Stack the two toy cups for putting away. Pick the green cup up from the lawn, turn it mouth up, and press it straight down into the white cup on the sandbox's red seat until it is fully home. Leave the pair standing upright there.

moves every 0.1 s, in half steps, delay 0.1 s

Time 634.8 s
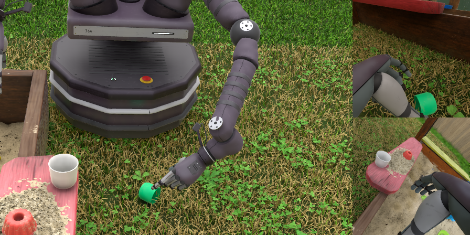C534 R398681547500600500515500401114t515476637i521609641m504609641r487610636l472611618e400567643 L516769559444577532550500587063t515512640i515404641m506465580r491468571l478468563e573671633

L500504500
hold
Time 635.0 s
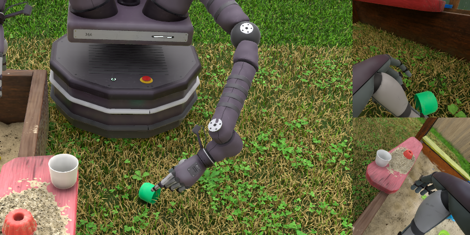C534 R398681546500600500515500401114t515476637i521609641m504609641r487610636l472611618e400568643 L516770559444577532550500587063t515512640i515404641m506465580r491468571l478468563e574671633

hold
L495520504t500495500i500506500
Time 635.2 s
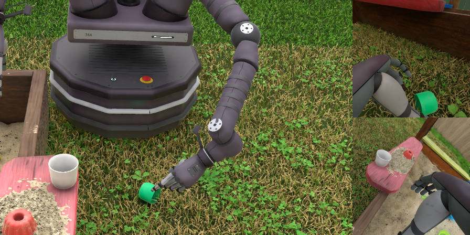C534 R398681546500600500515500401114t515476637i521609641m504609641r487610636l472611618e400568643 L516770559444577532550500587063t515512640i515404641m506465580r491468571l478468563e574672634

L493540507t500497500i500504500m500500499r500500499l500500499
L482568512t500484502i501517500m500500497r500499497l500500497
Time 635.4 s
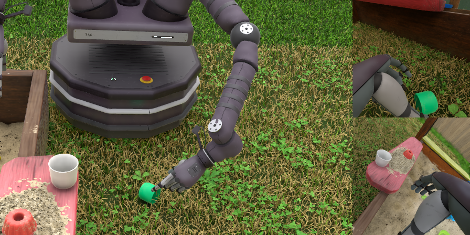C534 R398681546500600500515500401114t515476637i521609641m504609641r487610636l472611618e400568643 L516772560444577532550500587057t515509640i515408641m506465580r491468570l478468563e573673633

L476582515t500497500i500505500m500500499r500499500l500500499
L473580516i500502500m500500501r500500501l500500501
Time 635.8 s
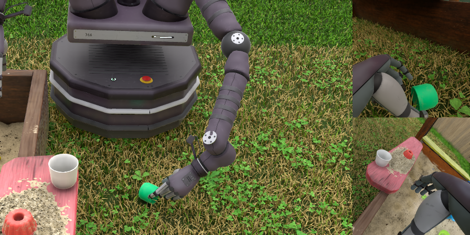C534 R398681546500600500515500401114t515476637i521609641m504609641r487610636l472611618e400568643 L513783562444576532550500587050t515505640i515414641m506465579r491468570l478468562e567681633

L488534507t500499500i500501500
Lt500487501i501515498m500500498r500500498l500500498
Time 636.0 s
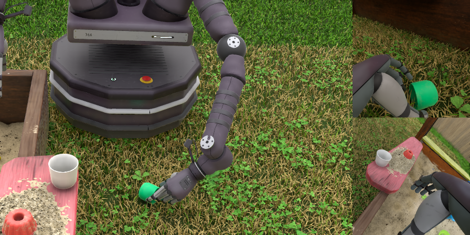C534 R398681546500600500515500401114t515476637i521609641m504609641r487610636l472611618e400568643 L511788562444576532549500587049t515503640i515415641m506465580r491468570l478468563e563685634

L496508502t499500500i500501500m501500500r499500500l500501500
Lt500502499i500495500m500500501r500500501l500500501
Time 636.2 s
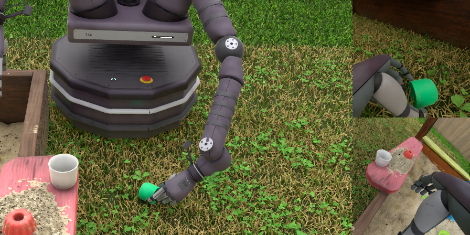C534 R398681546500600500515500401114t515476637i521609641m504609641r487610636l472611618e400568643 L511789563444576532549500587038t515497641i516423640m507465579r491468569l478468562e562686634

Li499491501m500500501r500500501l500500501
hold
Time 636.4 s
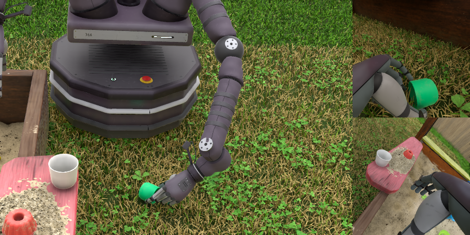C534 R398681546500600500515500401114t515476637i521609641m504609641r487610636l472611618e400568643 L511789563444577532549500587047t515502640i515415641m507465580r491468570l478468563e562686634

Li500499500
Lt499495500i500505500
hold
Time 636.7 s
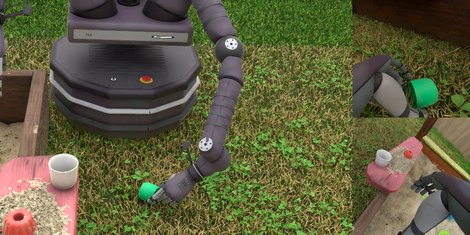C534 R398681547500600500515500401114t515476637i521609641m504609641r487610636l472611618e400568643 L511789563444577532549500587047t515502639i515414641m507465580r491468570l478468563e562686634

Lt500496500i500505500
Lt500497500i500505500
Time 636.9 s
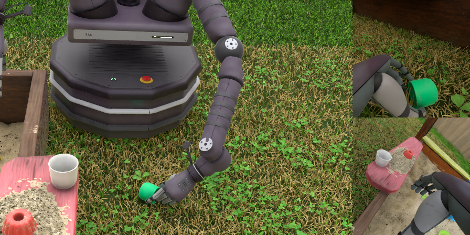C534 R398681546500600500515500401114t515476637i521609641m504609641r487610636l472611618e400568643 L511789563444577532549500587041t515498639i515418641m507465580r491468570l478468563e562686634

Li500505500
Lt500498500i500505500
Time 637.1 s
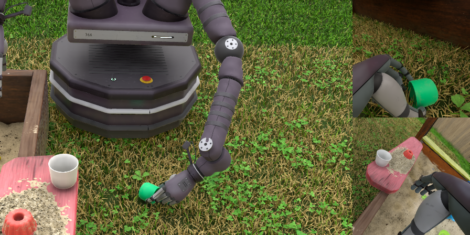C534 R398682546500600500515500401114t515476637i521609641m504609641r487610636l472611618e400568643 L511789563444577532549500587037t515496639i515422641m507465580r491468570l478468563e562686634

Lt500498500i500506500
Lt500499500i500503499
Lt501493500i501507498m500500497r500499497l500499498
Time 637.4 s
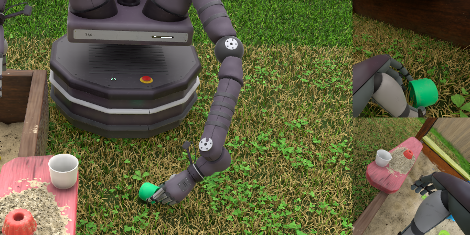C534 R398682546500600500515500401114t515476637i521609641m504609641r487610636l472611618e400568643 L511789563444577532549500587036t515496640i515425641m507465580r491468570l478468563e562686634

Lt501488500i501512497m500500496r500500496l500500497
Lm500500496r500500496l500500497
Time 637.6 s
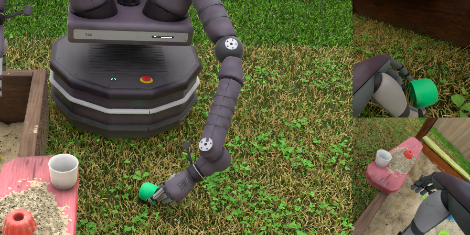C534 R398682546500600500515500401114t515476637i521609641m504609641r487610636l472611618e400568643 L511789563444577532549500587036t515496640i515425640m507465579r491468569l478468562e562686634

Lt500486499i501514497m500500496r500499496l500499497
Li501514497m500500496r500499496l500499497
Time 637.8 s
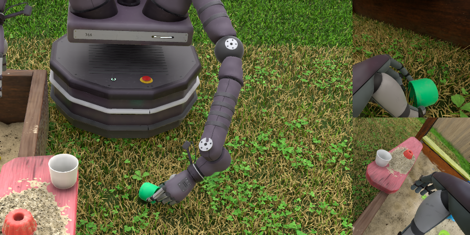C534 R398682546500600500515500401114t515476637i521609641m504609641r487610636l472611618e400568643 L511789563444577532549500587035t515495640i515425640m507465575r491467566l478468559e562686634

Lm500500496r500499497l500499497
Li501515497m500500496r500499497l500499497
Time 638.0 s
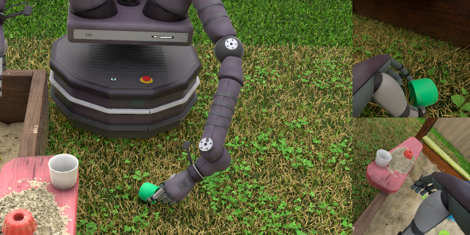C534 R398682546500600500515500401114t515476637i521609641m504609641r487610636l472611618e400568643 L511789563444577532549500587034t515495640i515425640m507465573r491467563l478467558e562686634

hold
Lm500499496r500499497l500499497
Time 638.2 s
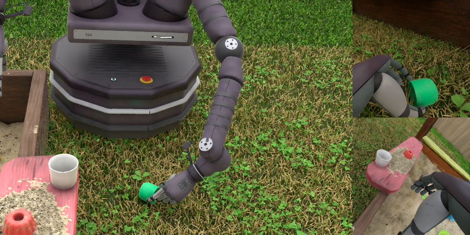C534 R398682546500600500515500401114t515476637i521609641m504609641r487610636l472611618e400568643 L511789563444577532549500587034t515494640i515425640m507465571r491466562l478467556e562686634

L500496500
L500480500r500499498l499499498
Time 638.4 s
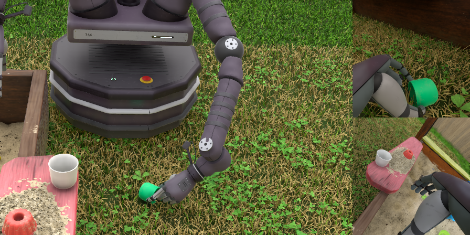C534 R398682546500600500515500401114t515476637i521609641m504609641r487610636l472611618e400568643 L511789563444577532549500587035t515494640i515425640m507464568r491465559l478466554e562686634

L498458499498502499500m500499499r500498498l499499499
L498424496493504493500
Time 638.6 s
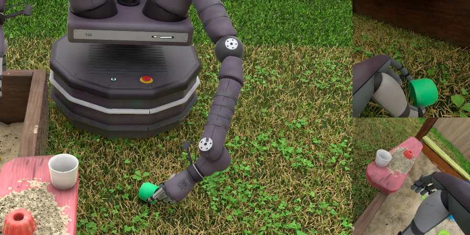C534 R398682546500600500515500401114t515476637i521609641m504609641r487610636l472611618e400568643 L510788563444577532549500587035t515494640i515425640m507464567r491464558l477465552e564684634

L495396497484508487500
L489370495477510480500
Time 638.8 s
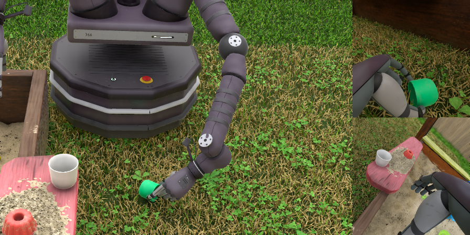C534 R398682546500600500515500401114t515476637i521609641m504609641r487610636l472611618e400568643 L510782562446578531550501586035t515494640i515425640m507463566r491463557l477465552e570677633

L483356496473512475500
L477350492473514473500
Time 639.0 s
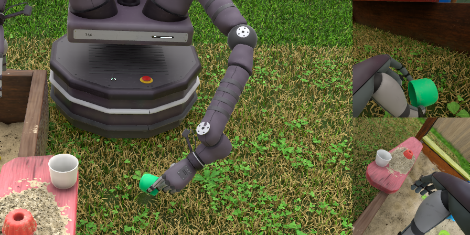C534 R398682546500600500515500401114t515476637i521609641m504609641r487610636l472611618e400568643 L510775561449582528552503585035t515494640i515425640m507463566r491463557l477465552e573671633

L473348490471514471500
L466348483469516470500
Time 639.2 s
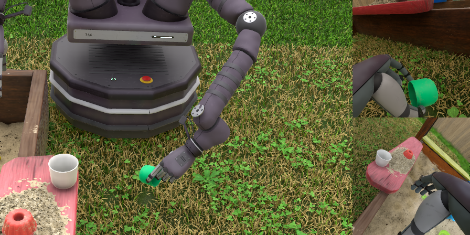C534 R398682547500600500515500401114t515476637i521609641m504609641r487610636l472611618e400568643 L509761560458588522556506583035t515494640i515425640m507463566r491463557l477465552e576650630

L462350478466516468500
L458352470466516468500
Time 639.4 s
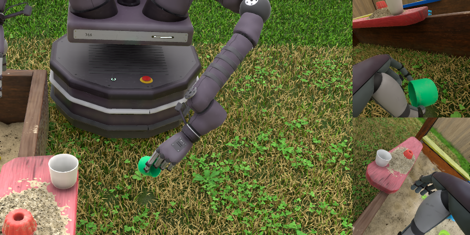C534 R398682546500600500515500401114t515476637i521609641m504609641r487610636l472611618e400568643 L507750558467593516560508580035t515494640i515425640m507463566r491463557l477465552e574635627

L452356464464516467500
L448360459464516467500
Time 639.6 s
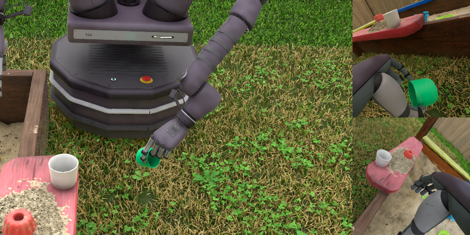C534 R398682546500600500515500401114t515476637i521609641m504609641r487610636l472611618e400568643 L504739555476597508564510576035t515494640i515425640m507463566r491463557l477465552e567620626

L441364454463516466500
L437370450463516466500
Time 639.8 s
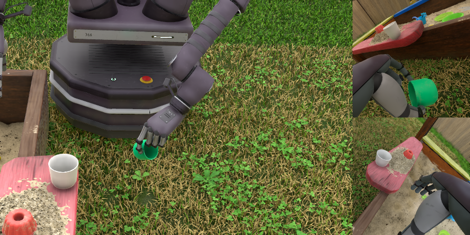C534 R398682546500600500515500401114t515476637i521609641m504609641r487610636l472611618e400568643 L500728552485599499568511572035t515494640i515425640m507463566r491463557l477465552e557608625

L432376443463516466500
L428382439463518466500
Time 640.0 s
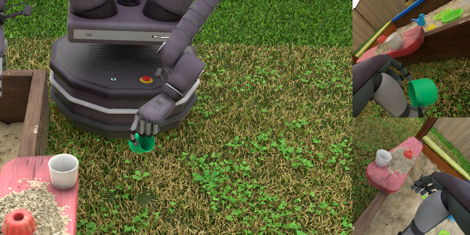C534 R398682546500600500515500401114t515476637i521609641m504609641r487610636l472611618e400568643 L496718547493599490572512568035t515494640i515425640m507463566r491463557l477465552e545598626

L422388432463518466500
L418394428463516466500
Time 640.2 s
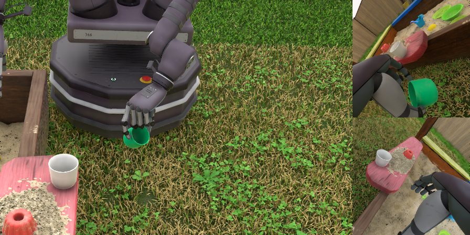C534 R398682546500600500515500401114t515476637i521609641m504609641r487610636l472611618e400568643 L492712543500598483575512565035t515494640i515425640m507463566r491463557l477465552e539594626

L413402421463516466500
L408412418464516467500
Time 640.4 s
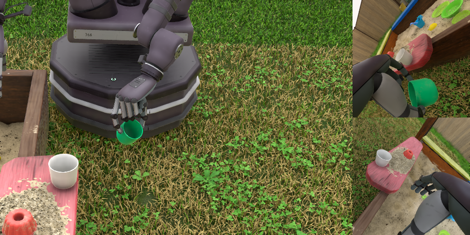C534 R398682546500600500515500401114t515476637i521609641m504609641r487610636l472611618e400568643 L485702536509595471580510559035t515494640i515425640m507463566r491463557l477465552e521587629

L404422413464516467500
L400434408464516467500
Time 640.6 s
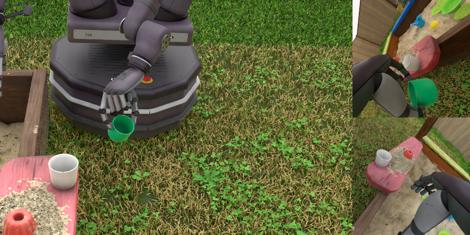C534 R398682546500600500515500401114t515476637i521609641m504609641r487610636l472611618e400568643 L480696530514592464583509555035t515494640i515425640m507463566r491463557l477465552e515587630

L398448404463516469500
L394466402465514470500
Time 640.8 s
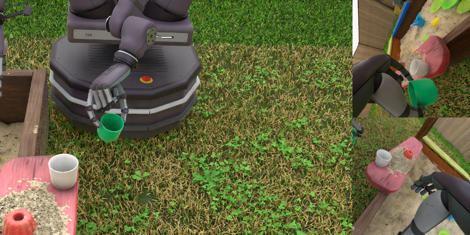C534 R398682546500600500515500401114t515476637i521609641m504609641r487610636l472611618e400568643 L473691523520587455586507551035t515494640i515425640m507463566r491463557l477465552e504588631

L394484402466514471500
L402506409470512473500
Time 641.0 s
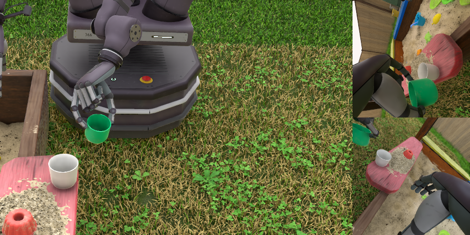C534 R398682546500600500515500401114t515476637i521609641m504609641r487610636l472611618e400568643 L465687514525580446588504547035t515494640i515425640m507463566r491463557l477465552e493593631

L416522421474512478500
L436530441
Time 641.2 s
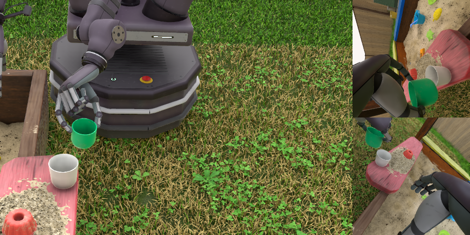C534 R398682546500600500515500401114t515476637i521609641m504609641r487610636l472611618e400568643 L458686506529573439590501544035t515494640i515425640m507463566r491463557l477465552e484602630

L455530459488506492500
L475522476495502497500
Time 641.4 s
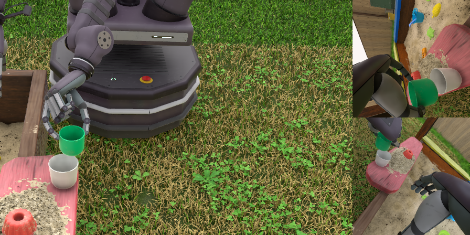C534 R398682546500600500515500401114t515476637i521609641m504609641r487610636l472611618e400568643 L452688501531568434591499541035t515494640i515425640m507463566r491463557l477465552e479611628

hold
hold
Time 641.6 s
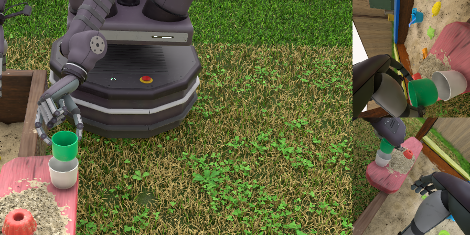C534 R398682546500600500515500401114t515476637i521609641m504609641r487610636l472611618e400568643 L448690498531567432591498540035t515494640i515425640m507463566r491463557l477465552e477617627

hold
hold
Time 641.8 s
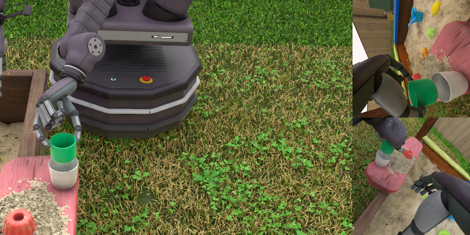C534 R398682547500600500515500401114t515476637i521609641m504609641r487610636l472611618e400568643 L448690497532566432591498541035t515494640i515425640m507463566r491463557l477465552e477618627

hold
hold
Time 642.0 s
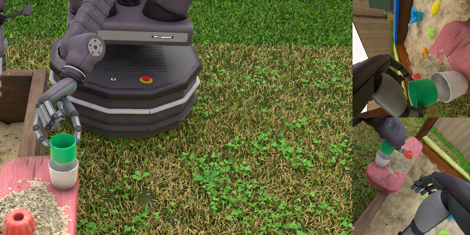C534 R398682546500600500515500401114t515476637i521609641m504609641r487610636l472611618e400568643 L448691497531566432591498540035t515494640i515425640m507463566r491463557l477465552e477618627

hold
hold
L502498501
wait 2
L501510503
L499522504
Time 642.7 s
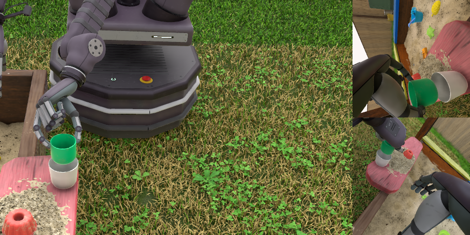C534 R398682546500600500515500401114t515476637i521609641m504609641r487610636l472611618e400568643 L448691497531566432591498541035t515494640i515425640m507463566r491463557l477465552e477618627

L499538504501500498500
L501546503
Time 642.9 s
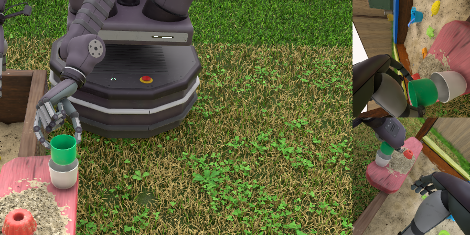C534 R398682546500600500515500401114t515476637i521609641m504609641r487610636l472611618e400568643 L448693498531566432591498540035t515494640i515425640m507463566r491463557l477465552e476620627

L501552503
L502552501
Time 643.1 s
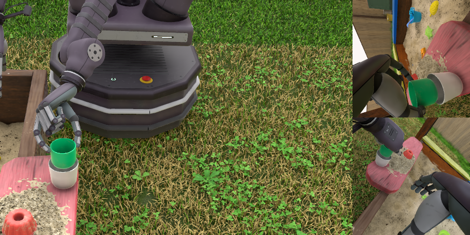C534 R398682546500600500515500401114t515476637i521609641m504609641r487610636l472611618e400568643 L448697498532567433591497540035t515494640i515425640m507463566r491463557l477465552e475623626

L502544501
L502534501
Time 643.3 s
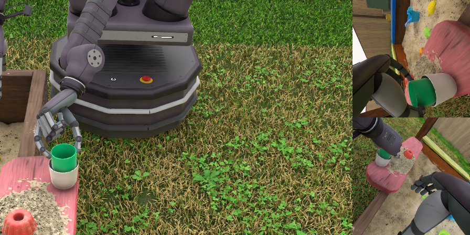C534 R398682546500600500515500401114t515476637i521609641m504609641r487610636l472611618e400568643 L448701498532567433591497541035t515494640i515425640m507463566r491463557l477465552e475626626

hold
hold
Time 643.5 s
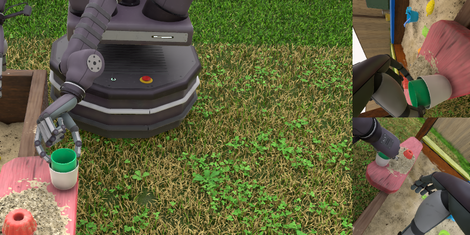C534 R398682546500600500515500401114t515476637i521609641m504609641r487610636l472611618e400568643 L448704498532567433591497541035t515494640i515425640m507463566r491463557l477465552e474628626

hold
hold
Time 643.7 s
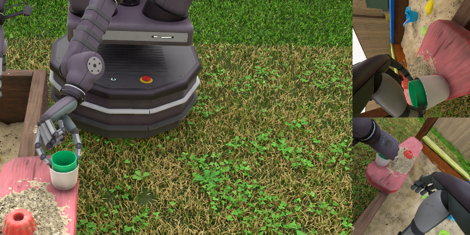C534 R398682546500600500515500401114t515476637i521609641m504609641r487610636l472611618e400568643 L448704498532567433591497541035t515494640i515425640m507463566r491463557l477465552e474628626

hold
Lt500493500i500507499
Lt501500500i500501500
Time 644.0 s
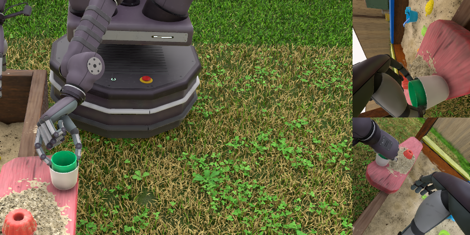C534 R398682546500600500515500401114t515476637i521609641m504609641r487610636l472611618e400568643 L448704498532567433591497541035t515494640i515425640m507463566r491463557l477465552e474628626

Lt500502500i500498500
Lt500504500i500496500
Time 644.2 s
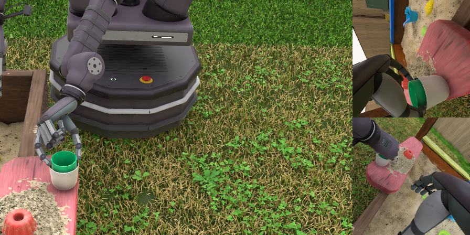C534 R398682546500600500515500401114t515476637i521609641m504609641r487610636l472611618e400568643 L448704498532567433591497540038t516496640i515423641m507463566r491463557l477465552e474628626

Lt499505500i500494500m500501503r500502503l500501502
Lt500503500i500495500m500501507r500502506l501502505
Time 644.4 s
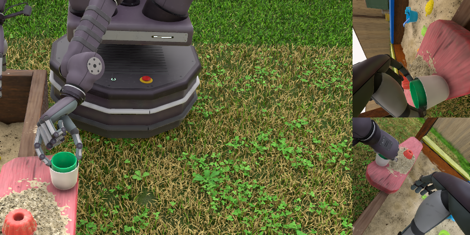C534 R398682546500600500515500401114t515476637i521609641m504609641r487610636l472611618e400568643 L448704498532567433591497540042t515499640i515420641m507463567r491464558l477465553e474628626

Lt500500499m500501507r500502506l501502505
Lt500499500m500500508r500501507l500501506
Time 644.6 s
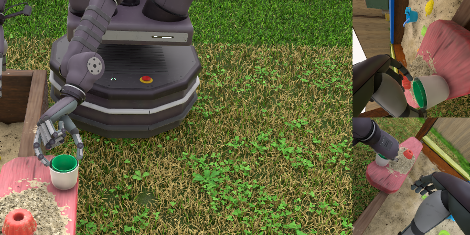C534 R398682546500600500515500401114t515476637i521609641m504609641r487610636l472611618e400568643 L448704498532567433591497540044t515500640i515417641m507464573r491465563l478467557e474628626

Lm500501506r500502506l500501505
Lm500501505r500502505l500501504
